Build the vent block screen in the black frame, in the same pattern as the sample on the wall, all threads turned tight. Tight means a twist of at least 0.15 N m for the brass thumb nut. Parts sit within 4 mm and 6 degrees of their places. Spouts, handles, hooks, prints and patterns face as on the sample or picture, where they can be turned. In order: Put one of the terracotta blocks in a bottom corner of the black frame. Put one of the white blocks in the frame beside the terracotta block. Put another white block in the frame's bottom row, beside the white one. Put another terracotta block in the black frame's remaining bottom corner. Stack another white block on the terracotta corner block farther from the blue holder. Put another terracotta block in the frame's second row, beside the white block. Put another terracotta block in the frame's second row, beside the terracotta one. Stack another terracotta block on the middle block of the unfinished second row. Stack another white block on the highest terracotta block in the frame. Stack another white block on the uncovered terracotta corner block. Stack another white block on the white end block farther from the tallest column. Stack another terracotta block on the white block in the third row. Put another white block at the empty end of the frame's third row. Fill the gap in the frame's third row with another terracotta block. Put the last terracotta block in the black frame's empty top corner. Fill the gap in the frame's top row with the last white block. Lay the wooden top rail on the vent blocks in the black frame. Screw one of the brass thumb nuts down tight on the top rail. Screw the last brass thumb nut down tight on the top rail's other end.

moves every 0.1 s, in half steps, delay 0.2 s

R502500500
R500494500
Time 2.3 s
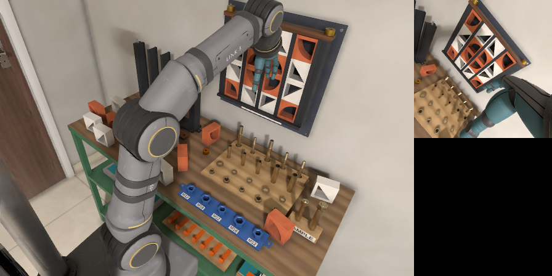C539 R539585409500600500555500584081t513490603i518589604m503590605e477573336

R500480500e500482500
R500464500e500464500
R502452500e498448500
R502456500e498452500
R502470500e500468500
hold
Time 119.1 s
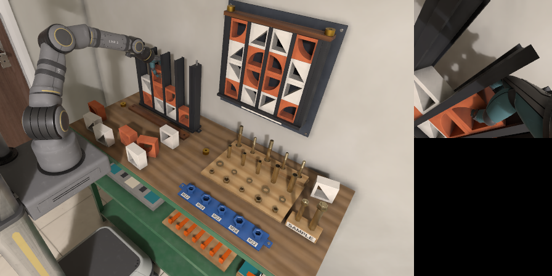C539 R447650547514599506561486578018t513522604i518558605m504549605e382584461

Re534484484
Rt500505499i499496499m500498499e532486484
Rt500501500i500499500m500499500
Rt500499500i500501500m500501500
R500496500t500499500i500501500m500502500
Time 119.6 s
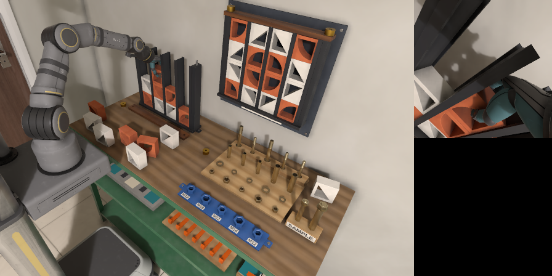C539 R447650547514599506561486578018t513522604i517558605m504549605e388582458

Rt500498500i500502500m500502500
Rt500498500i500502500m500502500
R502492498t500494500i500506500m500508500
R502472498t500486500i500512500m500516500
R501450496t500482500i500516500m500518500
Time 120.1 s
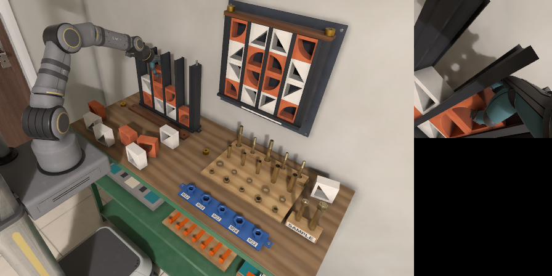C539 R447650547514599507561486578025t512519604i518561605m504552605e389581458

R495436491i500513500m500519500
R486434480t500494500i500506500m500512500
R471450460i500501500
R454470437i500499500
R433486415
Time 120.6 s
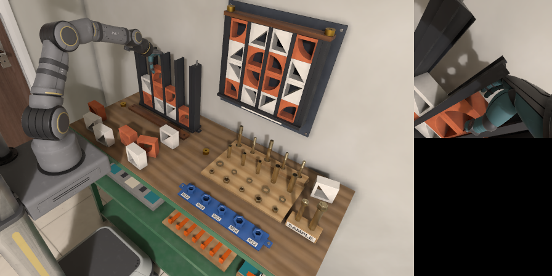C539 R446640546514599507561486578063t512502604i518578605m504576605e387577453

R418500401
R402516400497498504500
R393534407496496503500
R385552422495496505500
R379566436495494505500
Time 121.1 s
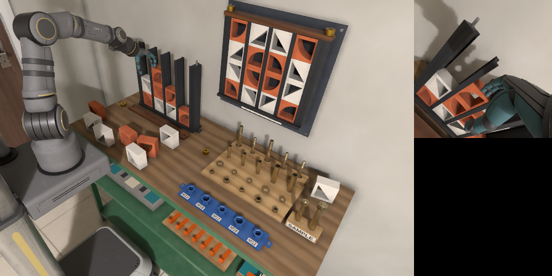C539 R431638529514599507560486579063t512502604i518577605m504577605e379567436

R377574450495494505500
R376580458493494505500
R378582462493494505500
R380586464493494505500
R382586464495494505500
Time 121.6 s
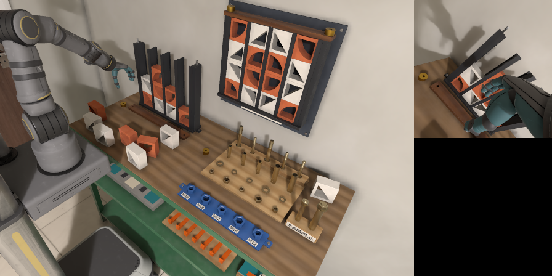C539 R407652518511599504557490581063t512502604i518577605m504577605e373565429

R384586463495496505500
R387582457495496505500
R395576452495496505500
R415558453
R439542456
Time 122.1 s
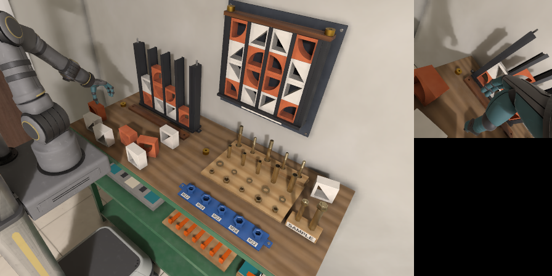C539 R383669510508600501555495583063t512502604i518577605m504577605e358570430

R466522469
hold
hold
hold
hold
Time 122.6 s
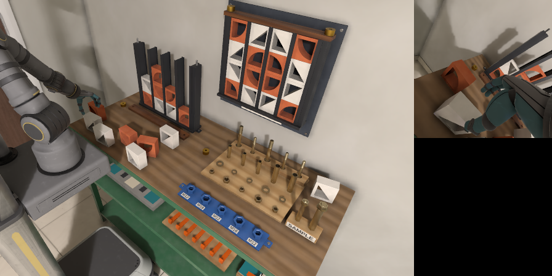C539 R372676504507600500554496584063t512502604i518577605m504577605e352572427

R502500500
hold
Re510496503
Re521492507
Re535486513
Re540484515
R502500500t500503500i500499500m500498500e542486516
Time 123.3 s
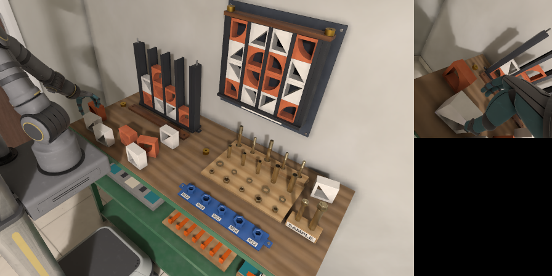C539 R372676503507600500554496584063t512502604i518577605m504577605e354571428

R502514500t500506500i500495500m500495500e518498518
R502532500
R502552500t500506500i500495500m500495500
R502566500t500505500i500495500m500495500
R502566500t500505500i500495500m500495500
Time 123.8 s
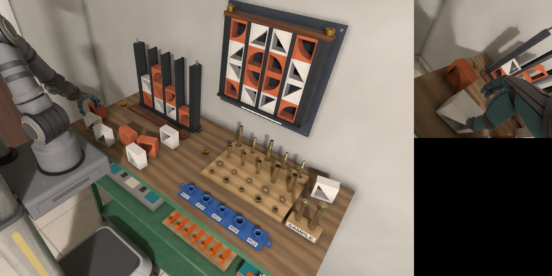C539 R372680504507600500554496584052t512508604i518572605m504572605e355572432

R502556500t500505500i500495500m500495500
R502536500t500504500i500495500m500495500
Rt500504500i500495500m500495500
Rt500504500i500495500m500495500
Rt500499500i500498500m499500500
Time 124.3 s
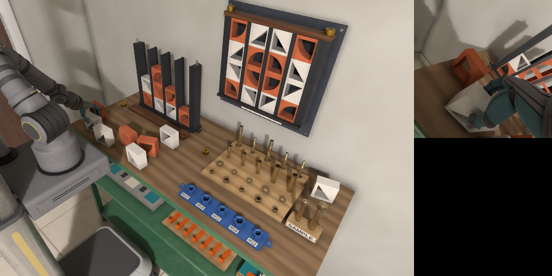C539 R372690504507600500554496584038t512514604i518565605m504564605e341582435

Rt501507499i500496499m500498499
Rt501516497i500491498m500495498
Rt502524494i500486497m500492498
hold
Rt502523494i499485496m500491498
hold
Ri499485497
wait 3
R504502501
hold
hold
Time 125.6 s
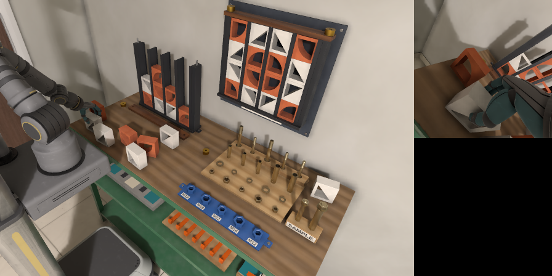C539 R372690504507600500554496584035t513516604i517562605m503563605e341582435

hold
R504478501
R504452501
R503428506
R504416513
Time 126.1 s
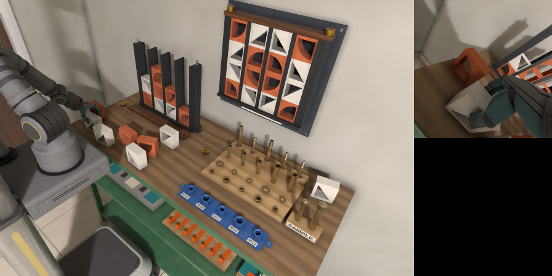C539 R372688504507600500554496584035t513516604i517562605m503563605e345579435

R511400524
R522388535
R537378541502502502500
R553376543
R567376543504502503500
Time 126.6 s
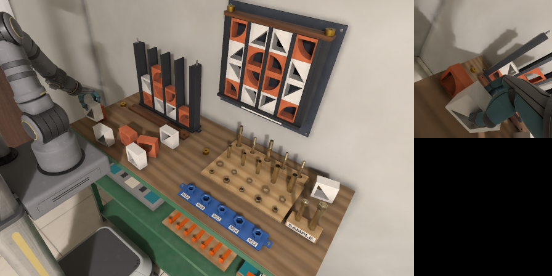C539 R375669509506600501554496584035t513515604i517562605m503563605e366567430

R577376540504502503500
R584380539506504503500t501523494
R588384538506504503500
R592388538506504503500
R596390537506504503500
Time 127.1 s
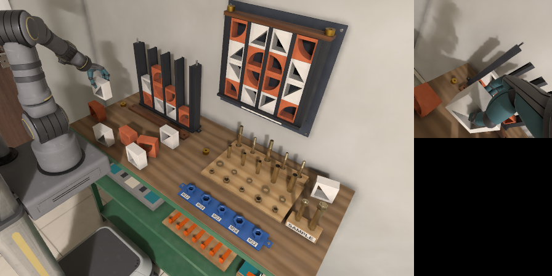C539 R389645517504600503556495582035t512515604i517562605m503563605e380563423

R598392537508504503500
R602394538508504503500
R604398540508504503500
R605402542508506503500
R609406545
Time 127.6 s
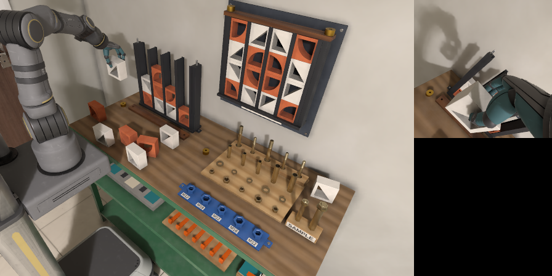C539 R408624525502600507559493580035t512515604i517562605m503563605e382563423

R611410547506504503500
R612414551506504501500
R614422555508504501500
R611434561506502501500
R607448562
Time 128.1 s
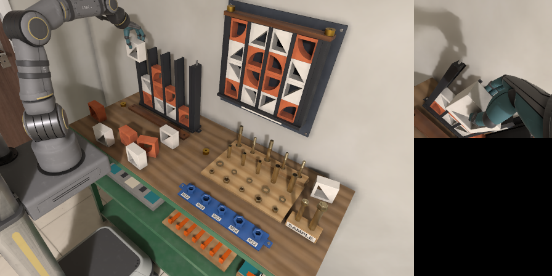C539 R430607534501599511562491578035t512515604i517562605m503563605e381567437

R589470560
R568486551
R542496534
hold
hold
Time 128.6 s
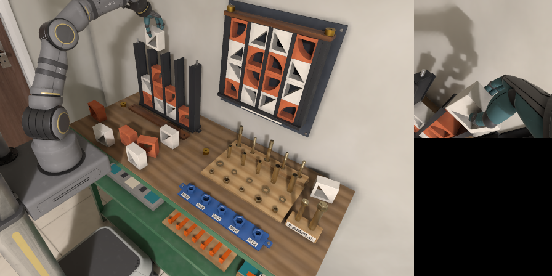C539 R446602545500599512562491578035t512515604i517562605m503563605e391578454

R502496500502500500500
R502496498
hold
R501498496
R497500496
R497506494502500498500
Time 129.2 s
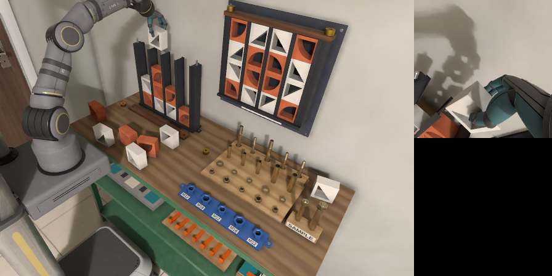C539 R447602546500599513562490578035t512515604i517562605m503563605e392579455

R499514494
R501520494
R505524493
R507526495498500500500
R504526497
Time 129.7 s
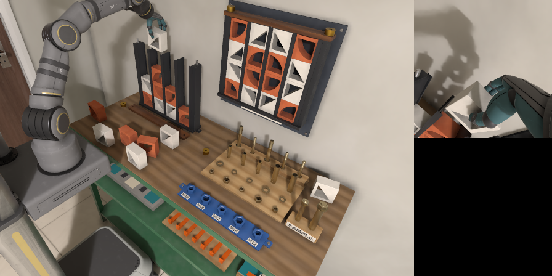C539 R447604546501599514562489577035t512515604i517562605m503563605e390577453

R500528500494500497500
R497532504492500497500
R495544507487500494500
R496558512482500496500
R496568512482500496500e490528533
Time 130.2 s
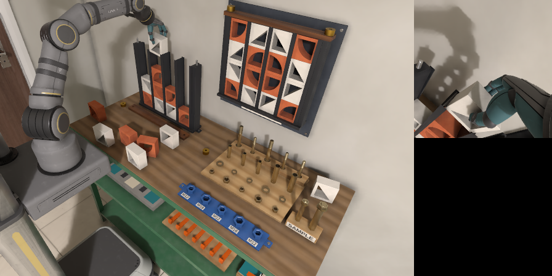C539 R447611546502599510562491578035t512515604i517562605m503563605e390578454

R499572506
R500562502
R500548498
R500530498
hold
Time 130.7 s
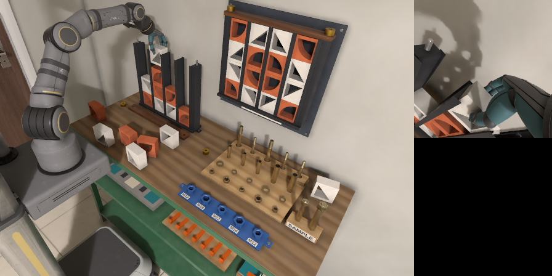C539 R447624547504600502562496578035t512516604i517562605m503563605e388582458

R500504498
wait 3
R502498498
Rt500512498i500492499m501496499
Rt499500500i500499500m500499500
Rt500499500i500501500m500501500
R502496498t500499500i500502500m500502500
R500486498t500499500i500502500m500502500
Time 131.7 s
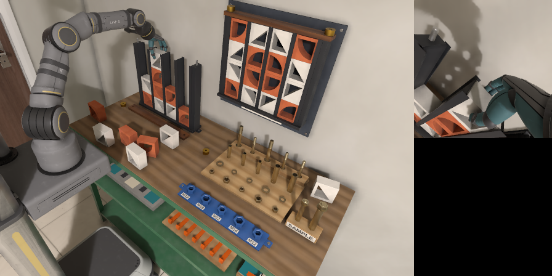C539 R447627547504600502562496578038t512513604i517563606m503564605e388582458

R500464498t500498500i500503500m500503500
R497450494t501492500i500508500m500508500
R488444482t501488500i500512500m500512500
R474452464t501491500m500509500
R455468440
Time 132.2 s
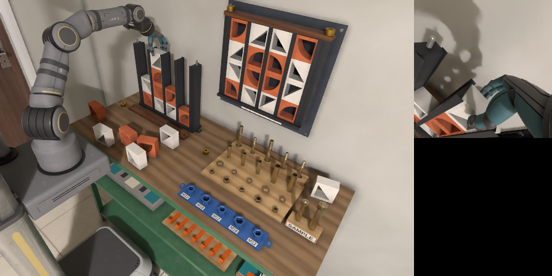C539 R446621546504600502562496578053t512506605i517572606m503572605e388581457

R445484424
R444498420
R456514424498500500500
R475536426
R497562427498502498500
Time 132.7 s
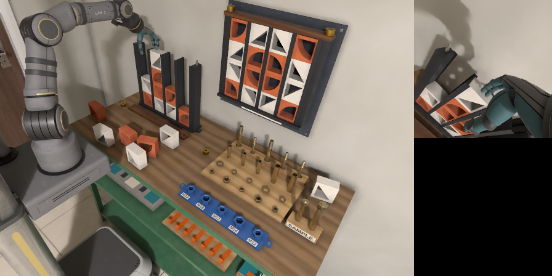C539 R436617534505600502562495578063t513502604i517577606m503577605e380570443

R518586424500502498500
R532604422500502498500
R545612421502504498500
R551614422
R557614423503504496500
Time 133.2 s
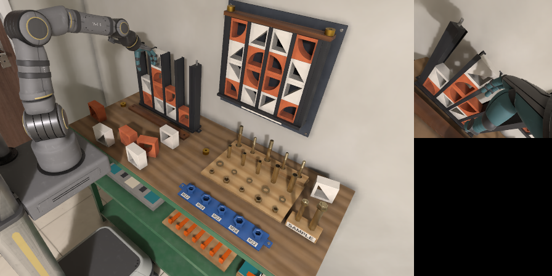C539 R439634519506600502563494578063t513502604i517577606m503577605e382565432

R556610425501504496500
R556602429501504496500
R553594432
R550584438500504498500
R548574442
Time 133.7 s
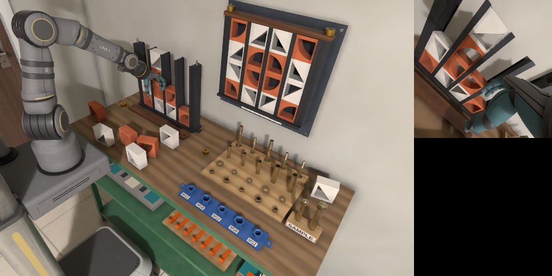C539 R450655504508600503565492576063t513502604i517577606m503577605e388566433

R544566443500504498500
R547564436502502498500
R552568426502502498500
R550560426504502499500
R541546433
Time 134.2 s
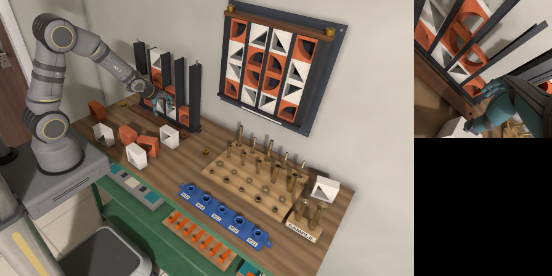C539 R459670492510599503566491575063t513502604i517577606m503577605e403568430

R528528453
R516514472
hold
hold
hold
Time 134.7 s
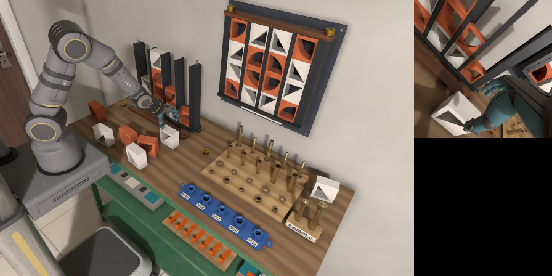C539 R464676483511599505566490574063t513502604i517577606m503577605e411570424

hold
R502528500t500504500i500497500m500496500
R504556501500502500500t500505500i500496500m500495500
R504576501t500505500m500495500
R502574500t500505500i500496500m500495500
R500552500t500505500i500496500m500495500
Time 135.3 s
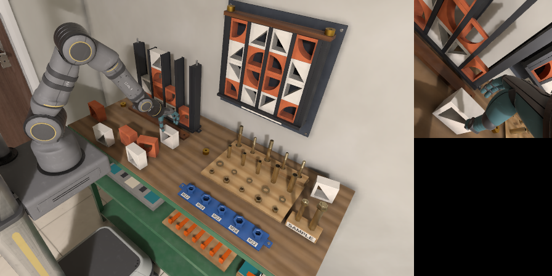C539 R465682483510599504567490574055t513506604i517574606m503573605e416574426

R500528498t500504500i500496500m500495500
Rt500504500i500496500m500495500
Rt500504500i500496500m500495500
Rt500504500i500496500m500495500
Rt500504500i500495500m500495500
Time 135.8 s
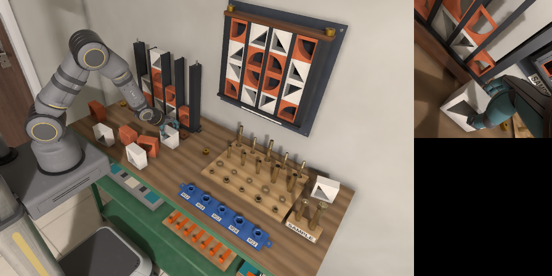C539 R465689482511599504567490574042t513512604i517568606m503565605e420577428

Rt500504500i500495500m500495500
Rt500504500i500494500m500494500
Rt500504500i500494500m500494500
Rt500504500i500494500m500499500
Rt500499500m500501499
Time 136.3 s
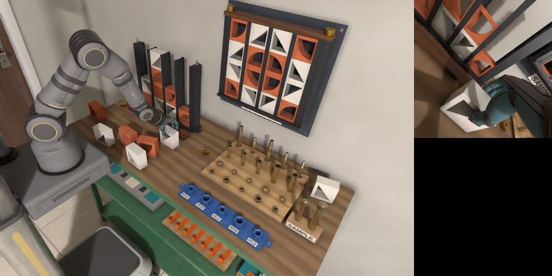C539 R465689483511599504567489574030t513517605i517560606m503559606e420577428

Rt500504499i500497499m500497499
Rt500509498i500496498m500496499
hold
Ri500497499
hold
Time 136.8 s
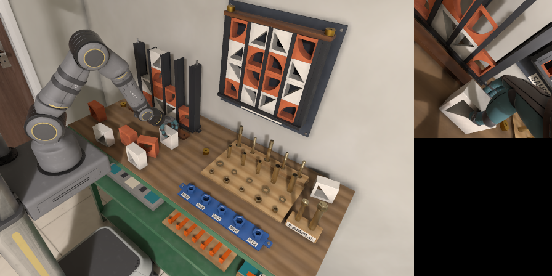C539 R465689482511599504567490574027t513518604i517558605m503558605e420577429

R502486500
R502462500i500496499
R503436504
R507420507t500508499i500495499m500496499
R513404512t500509499i500494499
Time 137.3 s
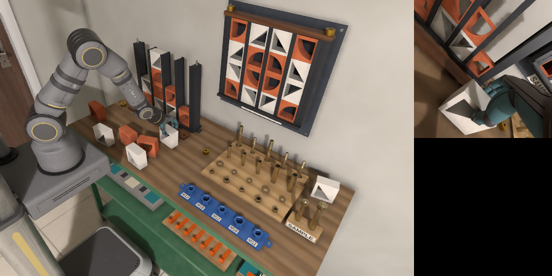C539 R465685483511599504567490574027t513519604i517558605m503558605e418575427

R518386518m500495498
R519370523500500498500
R515358526
R511352526503498496500t500509498
R505348527
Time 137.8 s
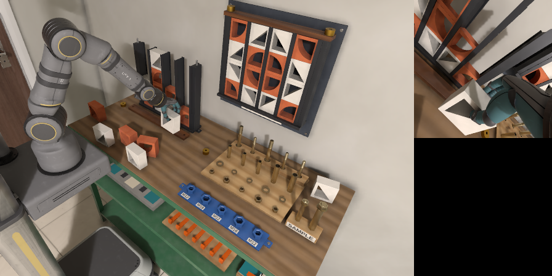C539 R468663486511599505567489574026t513519604i518558605m503557605e405567422

R503348527504498497500
R500348530
R500350532504498497500
R501352538504498497500
R504354545504498497500
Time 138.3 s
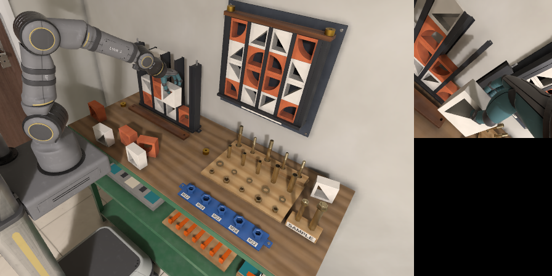C539 R469634492513599507566486574025t513520604i518558605m503557605e392564419

R511360554504500497500
R520372563504500497500
R531394573
R542420582503498496500
R553448588
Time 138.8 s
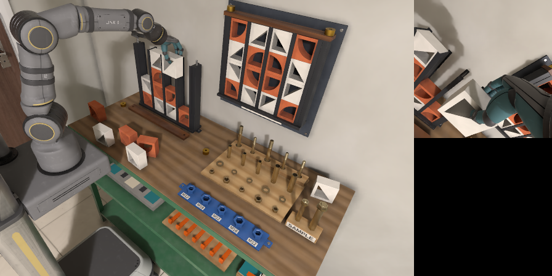C539 R471607503515598509565483574025t513520604i518558605m503557605e395564420

R555474586
R553496575
R539504556
R522504531
R511500511
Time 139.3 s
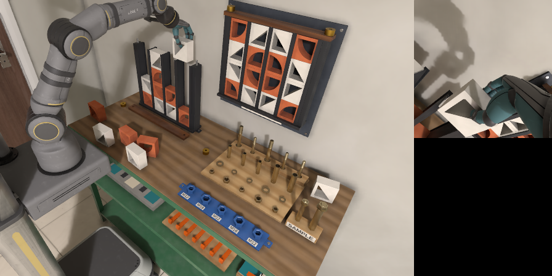C539 R481602519516598510564482575025t513520604i518558605m503557605e411572431

hold
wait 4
R498496498
hold
hold
hold
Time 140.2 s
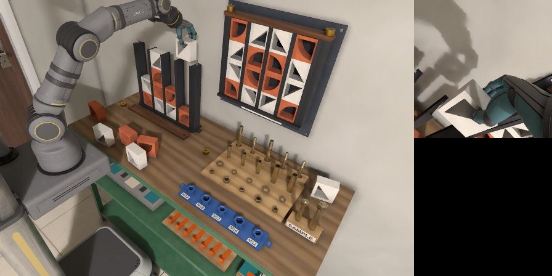C539 R482602520517598510564481575025t513520604i518558605m503557605e412573433

hold
R500502498502496500500
R502508498502492498500
R502516498
R500522498
R500526498
R500524498
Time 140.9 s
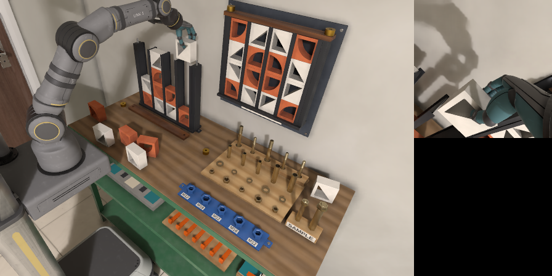C539 R482604520517598512561480576025t513520604i518558605m503557605e412573431

R500518500
hold
hold
hold
hold
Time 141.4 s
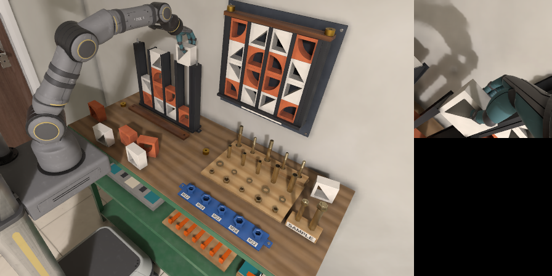C539 R482608520517598512561480577025t513520604i518558605m503557605e412573431

R501526496502498502500
R503556496
R503594496
R502616498
R500630498
R498634498
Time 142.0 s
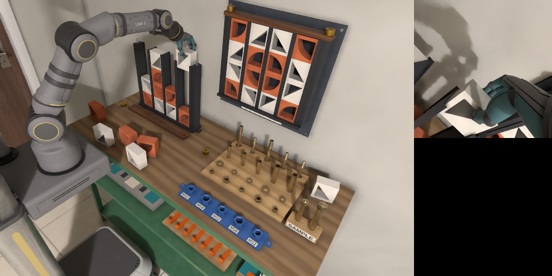C539 R482618520516598513561480577024t513520604i518558605m503557605e413573431

R498636498
R498636498
R500634498t499507499i500494499m500495498
R500628498
R500608498
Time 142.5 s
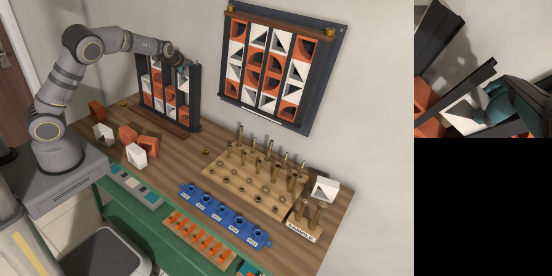C539 R482645520516598513561480577024t513521604i518557605m503557605e416577435

R498586498
R498560498
R498540498
R500522498
hold
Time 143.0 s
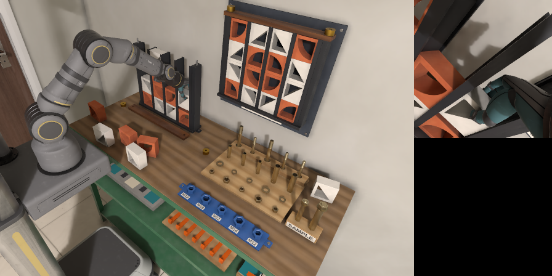C539 R482665520516598513561480577024t513520604i518557605m503557605e418582442

R500502498
hold
hold
Rt500503499i500497499m500497499
Rt500499500i500499500m500499500
R498498500i500501500m500501500
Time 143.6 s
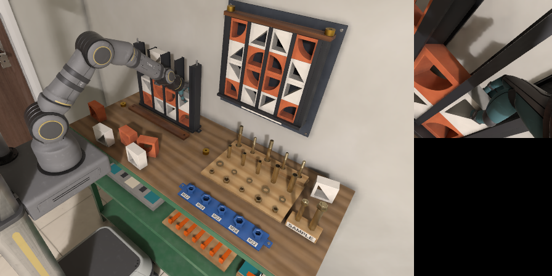C539 R482667520516598513561480577025t513520604i518557605m503557605e418583443

Rt500498500i500502500m500502500
Rt500497500i500502500m500503500
R500492500t500497500i500502500m500503500
R502476500t500491501i500510500m500510500
R500458498t500491501i500510500m500510500
R495448491
R485452478m500504500
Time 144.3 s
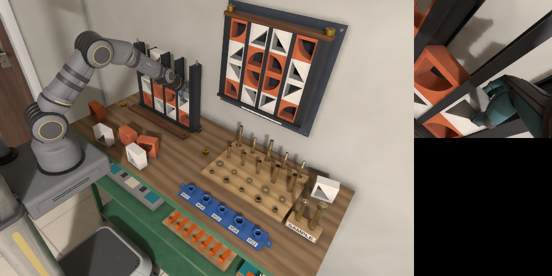C539 R482665520516598513561480577039t513513604i518565606m503565605e418581441

R468466455
R452482435
R443492424
R448498423
R471502426500498502500
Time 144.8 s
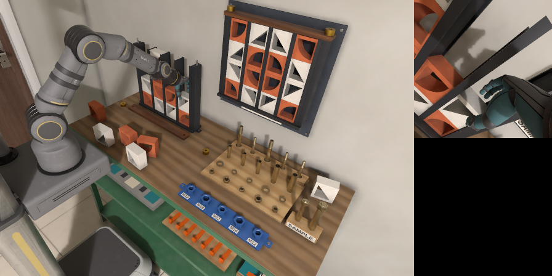C539 R477658513516598513561480577049t513508605i518570605m503571605e412574434

R503504430500494502500
R541506433498490502500t499500500
R571504435498486502500
R599502436498484502500
R621500437500482500500
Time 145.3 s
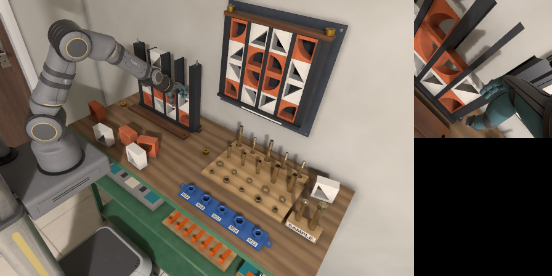C539 R475659499515598513558481579050t513508605i518570605m503571605e415572421

R635500437500482500500e613622376
R641502438500480500500e602642396
R641508440500482500500
R634514445500484500500
R613524456500486500500
